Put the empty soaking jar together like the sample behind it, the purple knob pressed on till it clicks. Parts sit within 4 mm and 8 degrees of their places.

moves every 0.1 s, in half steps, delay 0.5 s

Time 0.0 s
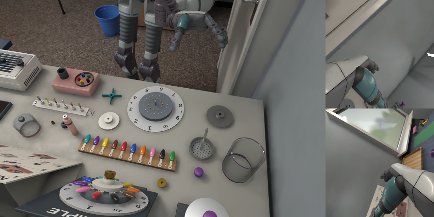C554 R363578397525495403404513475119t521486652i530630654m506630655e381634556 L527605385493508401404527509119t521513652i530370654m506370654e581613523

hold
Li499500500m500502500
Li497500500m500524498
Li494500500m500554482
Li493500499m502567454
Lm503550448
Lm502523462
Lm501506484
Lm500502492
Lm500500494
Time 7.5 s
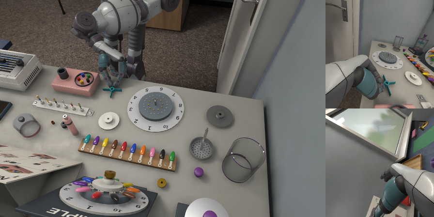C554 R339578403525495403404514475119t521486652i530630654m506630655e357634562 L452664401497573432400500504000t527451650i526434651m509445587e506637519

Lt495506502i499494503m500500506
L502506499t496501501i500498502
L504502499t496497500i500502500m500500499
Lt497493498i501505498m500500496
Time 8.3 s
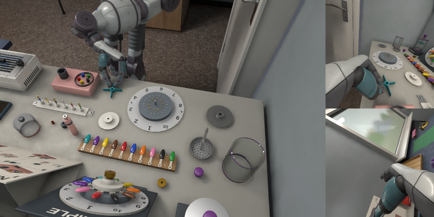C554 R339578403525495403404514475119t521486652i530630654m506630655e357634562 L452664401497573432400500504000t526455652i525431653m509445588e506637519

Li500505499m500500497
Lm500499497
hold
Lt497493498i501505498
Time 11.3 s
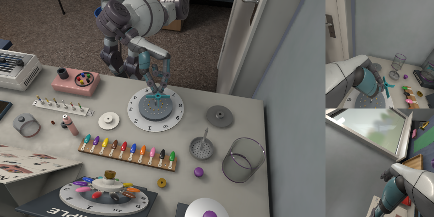C554 R339578403525495403404513475119t521486652i530630654m506630655e357634562 L499634367508574433401500487000t524452652i525433653m509444580e516637496

L548480463e482498466
L529486479499496498500
L514494491
Lt502495499i501505499m500500499
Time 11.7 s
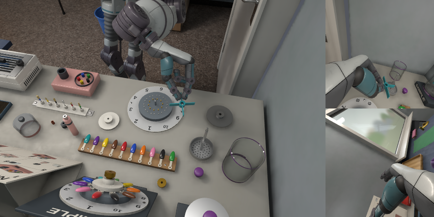C554 R339578403525495403404513475119t521486652i530630654m506630655e357634562 L519627353513574434402500481000t524451652i525433653m509444579e511637484

L500500500t500499500i500501500
Lm500500501
Lt500497499i500503499
hold
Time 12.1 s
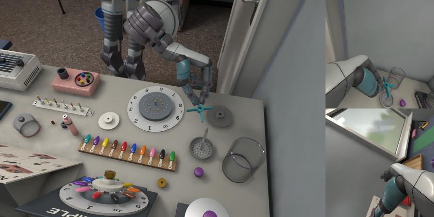C554 R339578403525495403404513475119t521486652i530630654m506630655e357634562 L526623348515574434402500478000t524451652i525433653m509444579e509636479

Lm500500501
Lt501497499
L502500499
L504500489
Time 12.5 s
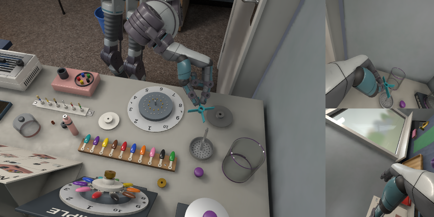C554 R339578403525495403404513475119t521486652i530630654m506630655e357634562 L526623348515574434403500478000t524452653i525432654m509444579e509636478

L509500477
L517502460e470500470
L522508451e461500465
L517518458t501496499i501504499e477498475
L511526473t502495498i501505498
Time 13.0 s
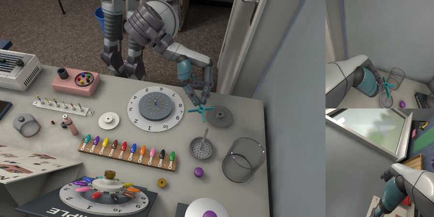C554 R339578403525495403404513475119t521486652i530630654m506630655e357634562 L527623347515574434403500478000t524452653i525432654m509444580e509636478

L508528488t502494498i501507498m500500499
L503526497t501495499i500505499
L500526500t500497499i500503499
L498530501e506502513
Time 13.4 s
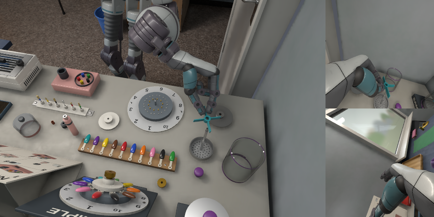C554 R339578403525495403404513475119t521486652i530630654m506630655e357634562 L530625338515574434402500478000t524452653i525433654m509444580e504636471

L500544500m500500501e521500516
L502556499e520502518
L500560500e507504518
L498554501
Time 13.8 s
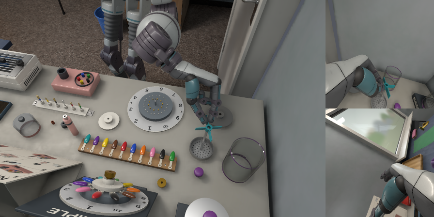C554 R339578403525495403404513475119t521486652i530630654m506630655e357634562 L531631336515574434403500478000t524452653i525433654m509444579e504636472

L498538501
L500526500
hold
hold
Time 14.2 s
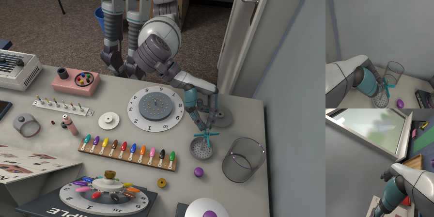C554 R339578403525495403404513475119t521486652i530630654m506630655e357634562 L532640336515574434403500478000t524452652i525433654m509444580e507636475

hold
hold
Lt500498500i500502500
L500498500t500501500i500501500
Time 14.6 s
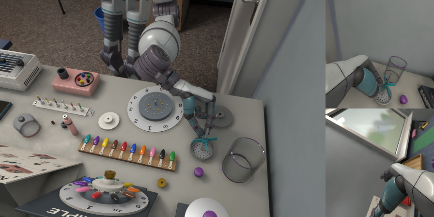C554 R339578403525495403404513475119t521486652i530630654m506630655e357634562 L531648336515574434403500478000t524452652i525433654m509444580e506637477

Li500499500
L500498500
L500486500t500501500i500498500
L500470497i500498500
L501454489497496503500t500505500i499495500m500500501
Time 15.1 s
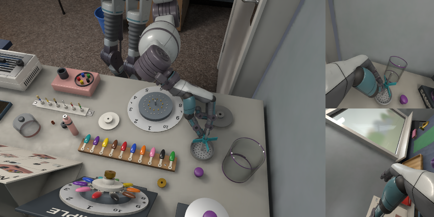C554 R339578403525495403404513475119t521486652i530630654m506630655e357634562 L531648336515574434403500478000t524452652i525433654m509444580e506637477

L499452480494494505500t499510500i499490500m500501506
L499466477492492506500t498509500i498490500m500500505
L498484478492492506500i499493501m500501508
L500496487i499496501m500501506
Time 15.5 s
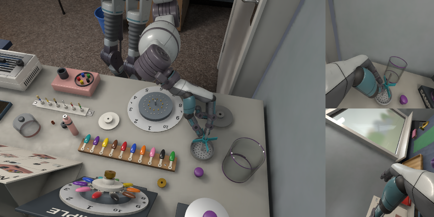C554 R339578403525495403404513475119t521486652i530630654m506630655e357634562 L531646336515574434403500478000t524454653i525431654m509444580e506637476

Lt499502501
Lm500500503
Lm500500503
hold
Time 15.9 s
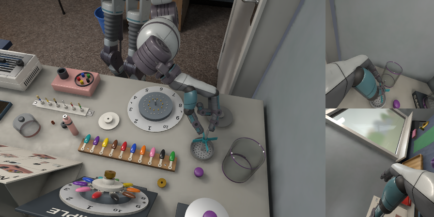C554 R339578403525495403404513475119t521486652i530630654m506630655e357634562 L531637333515572432403496474007t523462653i524423654m509445585e504636471

hold
L502500499t500495500i501504500
L505500496t500493500i501506500
Li501506500
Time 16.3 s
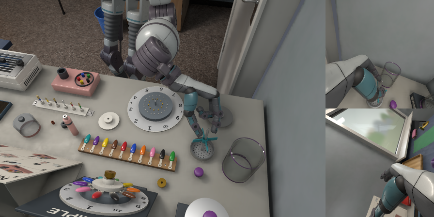C554 R339578403525495403404513475119t521486652i530630654m506630655e357634562 L531637331516571431404494472012t522465653i523419655m509446591e503636470

Lt500494500i501506500
Lt500494500i501506500
Lt500494500i501506500
Lt500494500i500506500
Lt500498499i500502499
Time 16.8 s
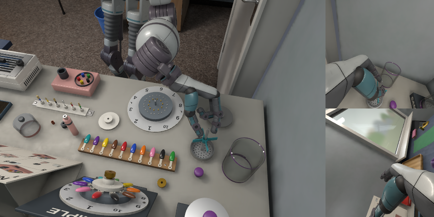C554 R339578403525495403404513475119t521486652i530630654m506630655e357634562 L532637331516570431404494472006t522460654i524423655m509446593e503635469

Lt500495498i500505498m500500498
Lt500492497i501508497m500501496
hold
Lm500500496
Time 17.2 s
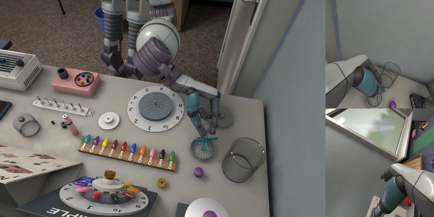C554 R339578403525495403404513475119t521486652i530630654m506630655e357634562 L532637331516570431404494472000t522455654i525429656m509446593e503635469

L500498500m500500496
L500488500t501492498m500500496
L500472500500498500500m500500496
L501448502500494500500e501492476
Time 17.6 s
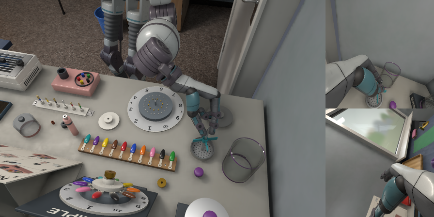C554 R339578403525495403404513475119t521486652i530630654m506630655e357634562 L532637331516571431404494472000t521454653i524430655m509447590e503635469

L504428505500490500500t502493498m500500496
L509410505500488500500
L512404508501486502500m500500497e454488447
L513402510500484500500m500499498e447484442
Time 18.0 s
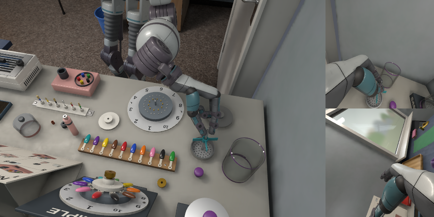C554 R339578403525495403404513475119t521486652i530630654m506630655e357634562 L532636331516571431404494472000t521454653i524430655m509447586e503635469

L510410510500484500500e453482446
L511434507500488500500m500498498e464484457
L507460505500492500500e463490471
L504482502e473496486
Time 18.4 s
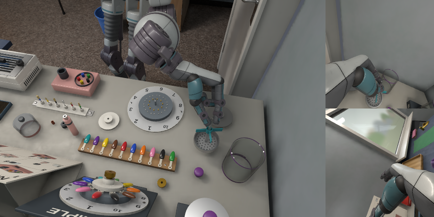C554 R339578403525495403404513475119t521486652i530630654m506630655e357634562 L533622332520570432406494467000t521453653i524430655m509446582e502633463

hold
hold
hold
hold
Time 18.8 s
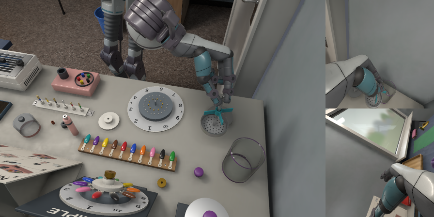C554 R339578403525495403404514475119t521486652i530630654m506630655e357634562 L536602334526571434410493457000t521453653i524430655m509445579e490630450

L508500491
L519498479
L533498468
L541500459
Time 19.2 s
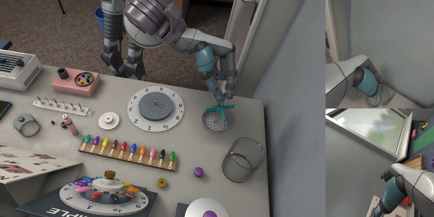C554 R339578403525495403404513475119t521486652i530630654m506630655e357634562 L537601334527571435411494456000t521453653i524430655m509444579e489629450

L547500453
L549500452
L546502452e530478467
L544504453
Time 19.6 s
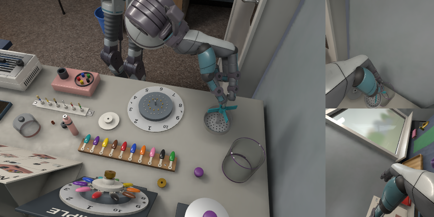C554 R339578403525495403404513475119t521486652i530630654m506630655e357634562 L538601332528570435411494456000t521453653i524430655m509444579e489629448

L536514465
L523526478
L510528490
L502524499
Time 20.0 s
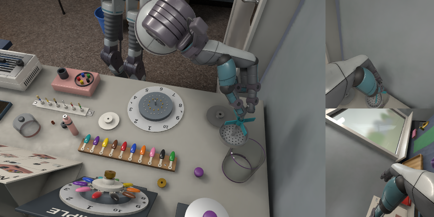C554 R339578403525495403404513475119t521486652i530630654m506630655e357634562 L549601321527571435411494456000t521453653i524430655m509444579e495623439

L498526501
L500534500
L501550502
L501562502
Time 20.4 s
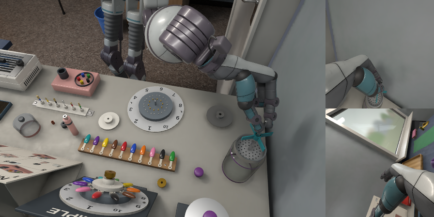C554 R339578403525495403404513475119t521486652i530630654m506630655e357634562 L556604314527571435411494456000t521453653i524430655m509444579e498621436

L501570502e503516526
L501568502e506514526
L501566504
L500556503
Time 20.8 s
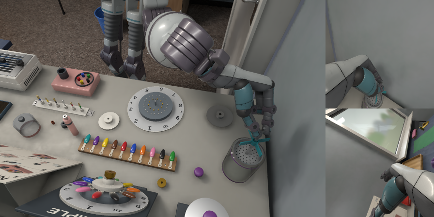C554 R339578403525495403404513475119t521486652i530630654m506630655e357634562 L556612314527570435411494456000t521453653i524430655m509444579e497624440

L500542503
L500526500
L500510500
hold
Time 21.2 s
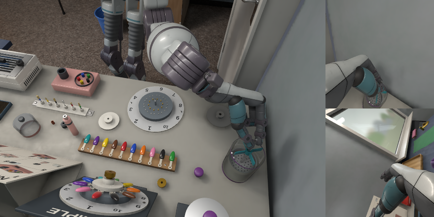C554 R339578403525495403404513475119t521486652i530630654m506630655e357634562 L556627314527571435411494456000t521453653i524430655m509444579e498626445

hold
hold
Lt502495498i501506498
L500498500t500498499i500502499
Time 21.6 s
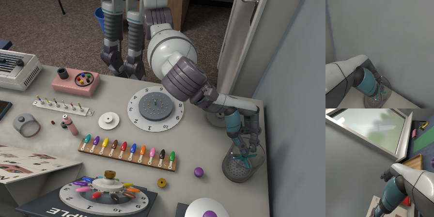C554 R339578403525495403404513475119t521486652i530630654m506630655e357634562 L556634315527570434411494456000t521453653i524430655m509444579e497627447

Lt500501500i500499500
hold
L499492498t500501500i500499500
L500482500t500501500i500499500
L500470500t500503500i499497500
L500466500t500506500i499494500m500501503
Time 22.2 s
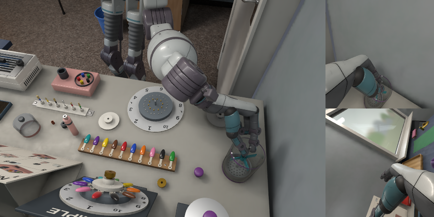C554 R339578403525495403404513475119t521486652i530630654m506630655e357634562 L556634315527570435411494456000t521454653i524429655m509444579e497627447

L500470500t501509500i499491500m500503505
L500480500m500501510
L500490500
L500496500m500500505
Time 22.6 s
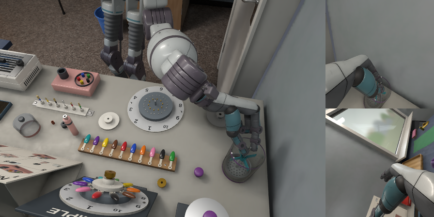C554 R339578403525495403404513475119t521486652i530630654m506630655e357634562 L556632315527570435411494456000t521456653i524428655m509444579e497627446

Lm500501504
Lm499500503
hold
Lt499505501i499493501
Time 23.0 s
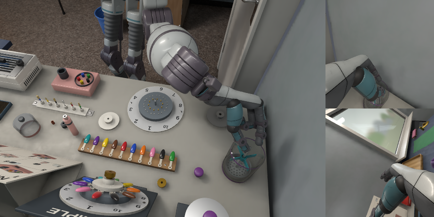C554 R339578403525495403404513475119t521486652i530630654m506630655e357634562 L556626315527570435411494456012t522464653i523419655m509446588e497626444

Lt499520503i498478502
Lt499536501i498464500m500500501
Lt500542498i499463498
Lt501531496i500473496
Li501486497
hold
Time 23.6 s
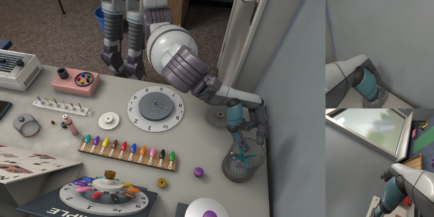C554 R339578403525495403404513475119t521486652i530630654m506630655e357634562 L556626315527570435411494456016t521467654i523415656m508446592e497626444

hold
hold
L499506511502502499500t500499500i500501500
L497514528t500496501i500504501
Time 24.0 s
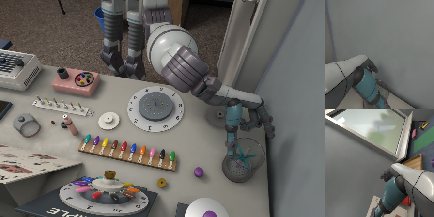C554 R339578403525495403404513475119t521486652i530630654m506630655e357634562 L556626315527570435411494456082t521512652i521372653m508446593e497626444

L495524556502504499500t500492501i499507501e508528560
L492530579500506497500t500490501i500510501
L492534594500508497500t500489501i500511501
L490534599502508499500t500489500i500510500
L490538599503506497500t500489500i500510500
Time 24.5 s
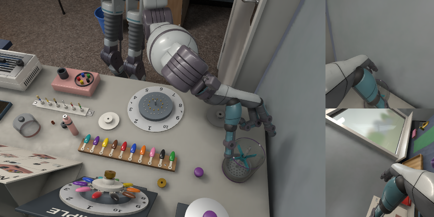C554 R339578403525495403404513475119t521486652i530630654m506630655e357634562 L556628317527571435410494456082t522512652i522373653m508446593e497628447

L492542597502506496500t500490500i500511500
L491548596502508496500t500491498i500511494
L491552593503508497500t501490491i501511489
L490558583502506499500t501492490i500505493e504506606
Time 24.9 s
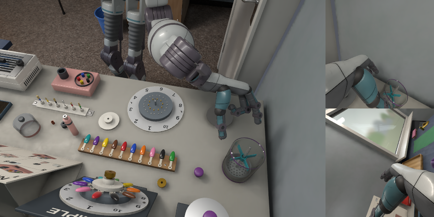C554 R339578403525495403404513475119t521486652i530630654m506630655e357634562 L554634336525571434408496461063t522499654i522385655m508446593e498636468

L493558570502506499500t500497494i501502495
L495546551502504499500t499500496i500500498
L497530531502502499500t500500499
L499516514t498499498
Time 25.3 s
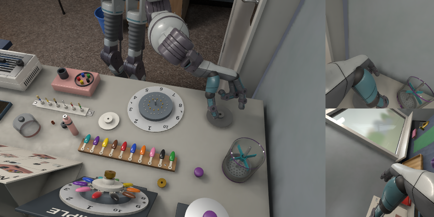C554 R339578403525495403404513475119t521486652i530630654m506630655e357634562 L552643354523571434406499466045t522488653i522399652m508446593e497639487

Lt500499499
Lt500500499
Lt501500499
hold
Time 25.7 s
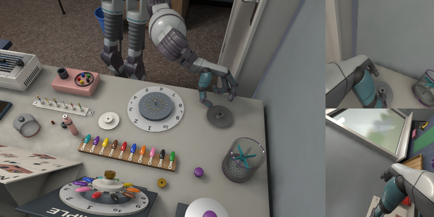C554 R339578403525495403404513475119t521486652i530630654m506630655e357634562 L550654369522571433405500469038t522482644i523403644m508446593e498640508

hold
L502506490t501497494i501503494
L503514479t502495492i502505492
L506528469t502495492
L506538464t501496496i501504497
L504540471t500497499
L503534482t500500502i500501499m500500499
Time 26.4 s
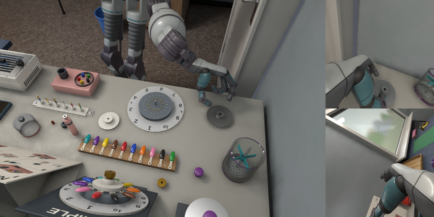C554 R339578403525495403404513475119t521486652i530630654m506630655e357634562 L550655369522572434405500469037t522481642i523403644m508446593e497640509

L502524493t500502500i500501500m500499500
L502516499t500499500i500501500
Lt499500500i500503499
Lt499497500i500505499m500500496
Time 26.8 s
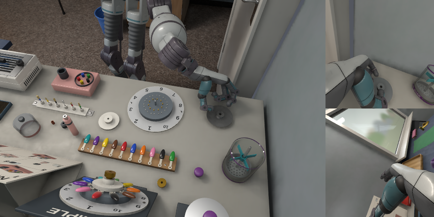C554 R339578403525495403404513475119t521486652i530630654m506630655e357634562 L552660363522572434405500469028t524476634i525408636m508446593e498640504

Lt499496498
Lt499497499i500502500
Lt498499500i499496501m500500504
hold
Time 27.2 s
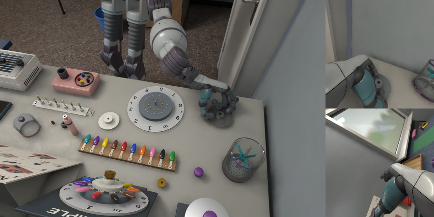C554 R339578403525495403404513475119t521486652i530630654m506630655e357634562 L552665361522571433405500469027t525475634i525410635m508445592e498640502

Li499495501
Lt497501500i499496501
Lt498499500i500500501
L502500499t499496500i501504501
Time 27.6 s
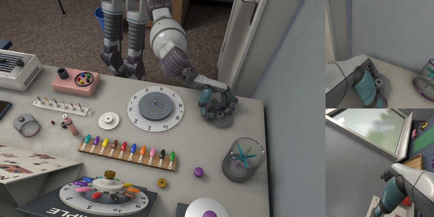C554 R339578403525495403404514475119t521486652i530630654m506630655e357634562 L552665361521572434405500469022t526472633i525415634m508445589e498640502

L502494499
Lt499496500i500505500
L500496500t500497500i500505500
Li500505500
Lt500498500i501505500
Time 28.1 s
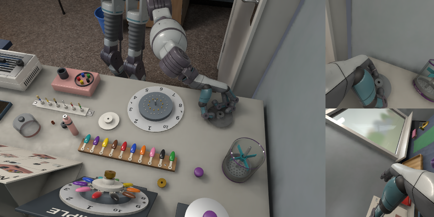C554 R339578403525495403404513475119t521486652i530630654m506630655e357634562 L552665361522572434405500469024t525472633i525411635m508445593e498640502

Lt500498500i501505500
Lt500497500i501505500
Lt500497500i500505500
Lt500500499i500501499
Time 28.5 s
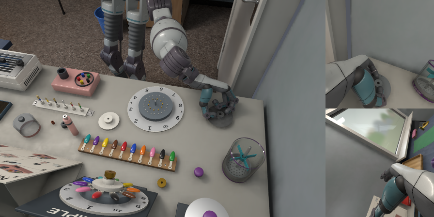C554 R339578403525495403404513475119t521486652i530630654m506630655e357634562 L552665361522572434405500469017t524468633i526417635m508445593e498640501

Lt500498499i500503498m500500498
Lm500501496
L500498500t500496499i500504499
L500488500t500496499i501505499m500500496
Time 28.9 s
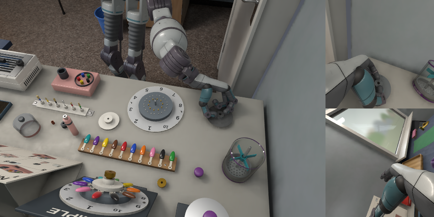C554 R339578403525495403404513475119t521486652i530630654m506630655e357634562 L552664361522572434405500469011t524465633i527423636m508445593e498640502

L500472497t500495498i501506498m501500496
L500448487m501500496
L501428473500498500500t501496499i501504498m500500496
L503416456500494500500t501495499i501505498m500500496
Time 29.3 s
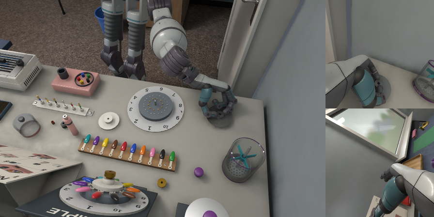C554 R339578403525495403404513475119t521486652i530630654m506630655e357634562 L552664361522572434405500469010t524465633i526423635m508446591e498640502

L504412442500494500500t501494498i501506497m500500496
L505410434500494500500i501507497m500500496
L505412434500494500500t501493497
L504414435500494500500t500492496i501508496m500499498
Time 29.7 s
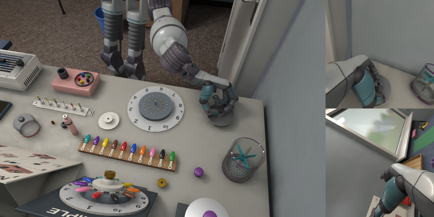C554 R339578403525495403404513475119t521486652i530630654m506630655e357634562 L552658360522572434405500469009t524464633i526424636m509446586e498640500

L504422442500494500500t501491496m500498498e507478411
L503440456
L502462475500498500500
L501482489
